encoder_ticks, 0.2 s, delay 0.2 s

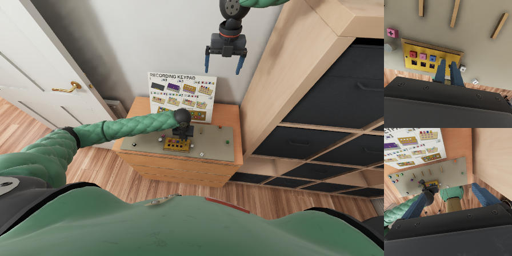R joints 127 30 -125 120 113 -64 74, 637 -61 461, 0 0 -100, 0 -100 0, 110. L joints 39 40 -73 121 48 -93 73, 526 94 66, 0 0 -100, -2 -100 0, 13. Torso joints 838. Camera 133 9 804, 54 5 -84, 10 -100 0
3496,2391,620,3409,3329,1325,2891,110,2492,2506,1217,3427,2597,990,2876,13,838

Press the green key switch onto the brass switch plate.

3497,2392,621,3410,3330,1325,2891,110,2520,2375,1205,3367,2591,935,2941,13,838
